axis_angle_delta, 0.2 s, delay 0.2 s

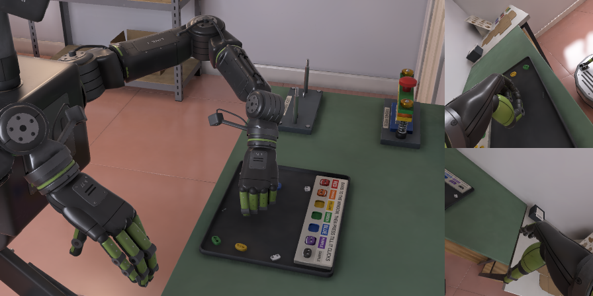R 384 -274 211, 0 0 -100, 100 0 0, 96, tips 15 -12 123, 21 106 124, 4 106 125, -13 107 122, -28 104 102. L 462 141 14, 2 -4 -100, -17 98 -4, 0, tips 18 -40 106, 19 -53 108, 6 -44 69, -10 -41 61, -21 -40 55. Base. Camera 745 -843 789, -28 81 -52, 94 33 0

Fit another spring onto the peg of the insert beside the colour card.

right position: 0.0 0.0 0.0; rotation: 0.34 -0.94 0.02 0.1
left position: 0.9 1.7 0.6; rotation: 0.20 0.82 -0.54 0.1; gripper: 0.1; thumb: 0.1 -0.2 -0.1; index: 0.0 0.2 -0.1; middle: 0.0 0.0 0.1; ring: 0.0 0.0 0.0; little: 0.0 0.0 0.0
base: 0.0 0.0 0.0
